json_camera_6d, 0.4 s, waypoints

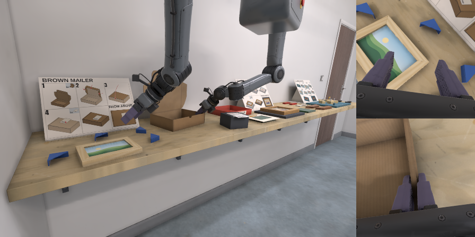R 130 -28 1110, -52 55 66, 71 -15 68, 13. L -187 -5 694, -72 63 30, 20 -23 95, 74. Base. Camera 1179, 2 -97 -23
{"right": {"position": [0.130, -0.028, 1.110], "rotation": [-0.472, -0.822, 0.318, 0.714, -0.145, 0.684], "gripper": 0.013}, "left": {"position": [-0.187, -0.005, 0.694], "rotation": [-0.669, -0.742, -0.041, 0.195, -0.229, 0.954], "gripper": 0.074}, "base": [0.000, 0.000, 0.000]}

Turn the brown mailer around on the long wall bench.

{"right": {"position": [0.131, -0.028, 1.110], "rotation": [-0.475, -0.822, 0.315, 0.714, -0.150, 0.684], "gripper": 0.036}, "left": {"position": [-0.187, -0.006, 0.694], "rotation": [-0.672, -0.739, -0.053, 0.183, -0.235, 0.955], "gripper": 0.074}, "base": [0.000, 0.000, 0.000]}
